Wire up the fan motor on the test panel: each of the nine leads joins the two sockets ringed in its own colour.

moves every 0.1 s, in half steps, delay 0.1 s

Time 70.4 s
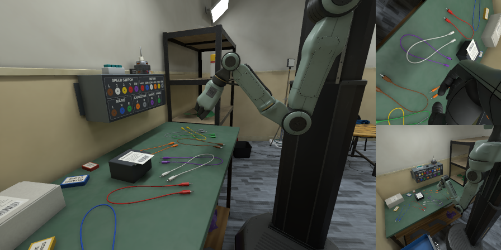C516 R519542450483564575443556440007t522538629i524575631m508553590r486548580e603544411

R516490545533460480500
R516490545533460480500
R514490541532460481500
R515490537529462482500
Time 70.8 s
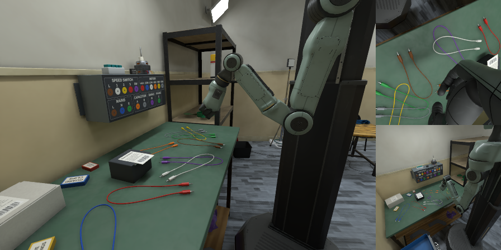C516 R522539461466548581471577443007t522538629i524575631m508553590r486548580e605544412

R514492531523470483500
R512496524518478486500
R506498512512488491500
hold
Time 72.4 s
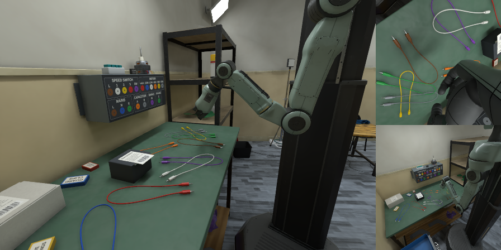C516 R516543472482543589447572455011t522535629i524578631m508553590r486548580e604544413

R470522513483542529500
R470522513483542529500
R472522514483542529500
R472522514483542529500
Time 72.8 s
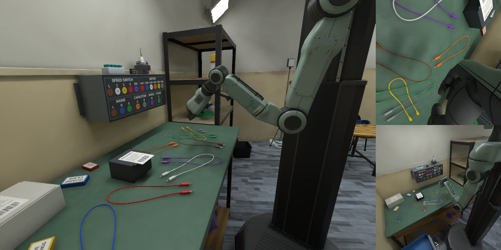C516 R510548475501552585420552469011t522535629i524578631m508553590r486548580e600544414

R473522515484542531500
R473520515484542531500
R473520515484542531500
R475522516484544531500
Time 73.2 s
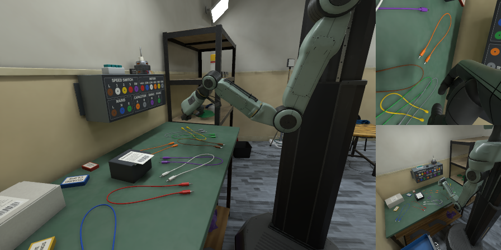C516 R504553478515565575405529493011t522535629i524578631m508553590r486548580e597543415

R475522519484544531500
R476520522485542529500
R479518521485542529500
R477518523487544530500
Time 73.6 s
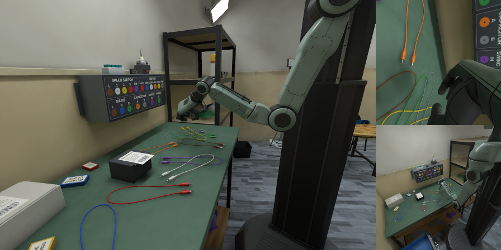C516 R499559482522577560403509524011t522535629i524578631m508553590r486548580e592542417

R477518523487544530500
R476518522486542532500
R476520522486542532500
R476520522487542533500
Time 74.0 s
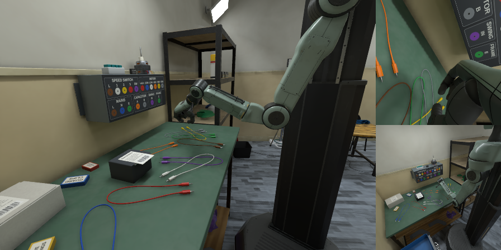C516 R494563486520588543417492555011t522535629i524578631m508553590r486548580e587540419

R471520521487542533500
R473522519487542533500
R473520519487542533500
R474522521486540532500
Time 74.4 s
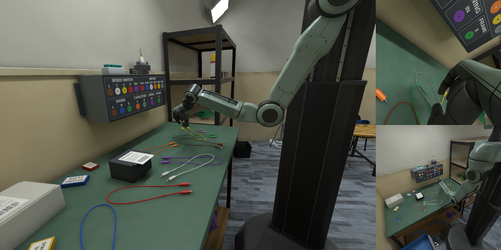C516 R487569490509595529443481580011t522535629i524578631m508553590r486548580e582538421

R473520519485540533500
R475522519486542535500
R477522517487542533500
R478522516486542532500
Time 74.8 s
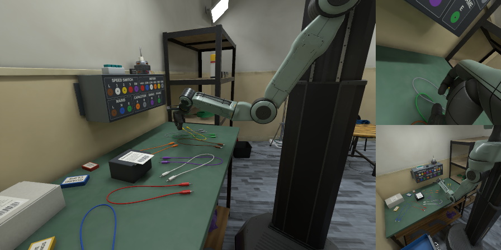C516 R481574494492598518476481595011t522535629i524578631m508553590r486548580e577535424

R478522516486544532500
R481524515487544530500
R483522515488542529500
R486520515489540527500
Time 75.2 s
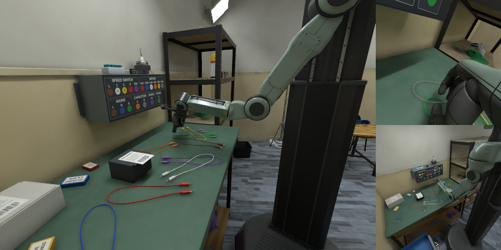C516 R476579497474596513512490599011t522535629i524578631m508553590r486548580e571532427

R489516512490534523500
R494512508492524517500
R498506503497514510500
hold
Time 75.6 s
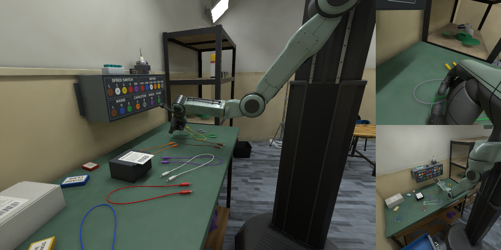C516 R473582500462592514535500594011t522535629i524578631m508553590r486548580e567529429

hold
hold
R481508508
R461516515500500497500
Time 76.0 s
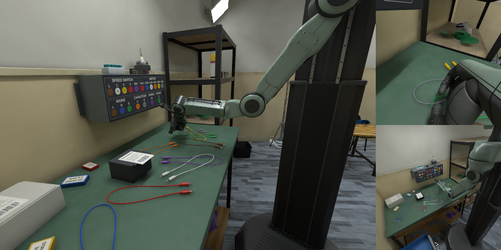C516 R473582500462591515536500593011t522535629i524578631m508553590r486548580e567529428

R453518519
R457520517500500500500
R474524511
R492526504
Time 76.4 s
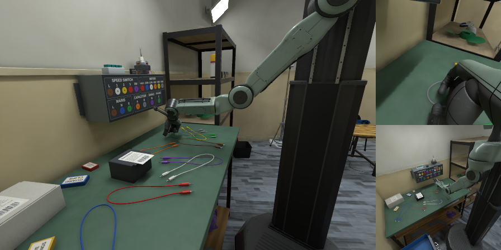C516 R463587504463592514536500593011t522535629i524578631m508553590r486548580e556521433

R499524502
R500518500
R500510500
hold
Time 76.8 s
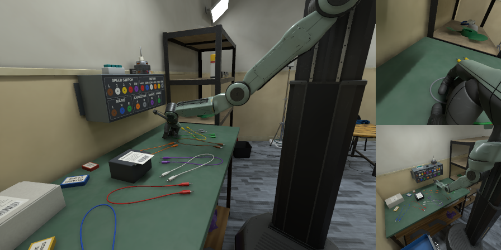C516 R462592504462592515536500593011t522535628i524578631m508553590r486548580e553518434

Rt500501500i500498500
Rt500505500i500495500
hold
Ri500495500
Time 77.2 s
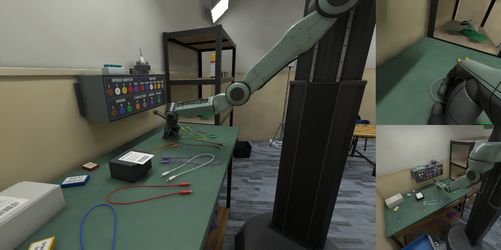C516 R462592504462591515536500593007t523537628i524575631m508553590r486548580e553517434

Ri501495500
Ri501495500
Rt499501500i500495500
Rt499503500i500495500
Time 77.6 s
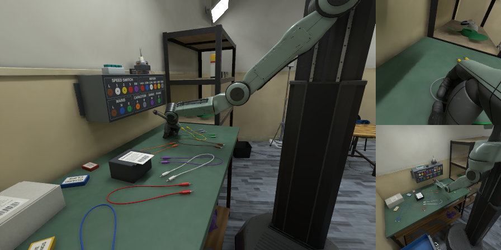C516 R462592504462592515536500593002t523540628i525569631m508553590r486548580e553517434

Ri500495500
Rt500504501i501495500
Rt500504501
Rt500504500i501497499
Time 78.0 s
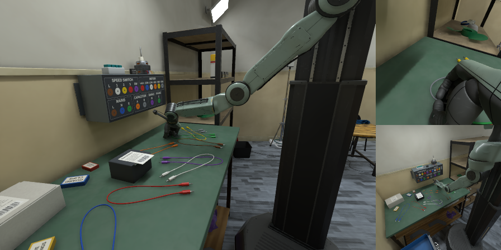C516 R462592504462592515536500593000t523544628i525564631m508553589r486548580e553517434

Rt499504500i500496499
Rt499504500i500496499
hold
Rt500501500i500499499
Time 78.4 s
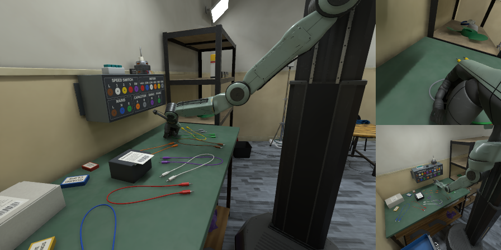C516 R462592504462591515536500593000t522546629i525562631m508553589r486548580e553517434

Rt500502499i501497498r500500499
R500500500t500505497i501495496m500500497r500500497
R500484500t501506497i502493496m500500496r500500496
R500462503i501493496
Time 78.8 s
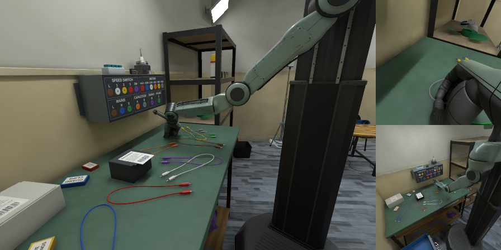C516 R463591504463592514536500593000t522546629i525562631m508553588r486548578e553518434

R500436503t500504498i501495497m500500496r500500496
R503420502502500501500m500500496
R508408499500498500500t500503498i501496497m500500496r500500497
R512400497498494499500t500504498m500500496r500501497
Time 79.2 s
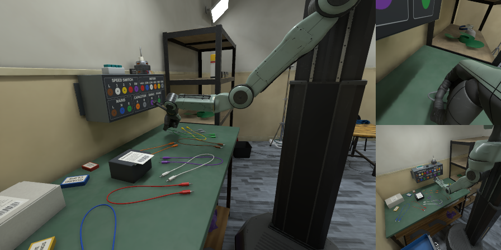C516 R463577504462591515536500593000t523546629i526562631m508553583r486548574e556521433

R515402497497482498500i501495497m500500496r500501497
R516412495494472498500t500505497r500501497
R515420497494462498500t500506497i501494496m500501497r500501497
R514428498498452499500i501493496
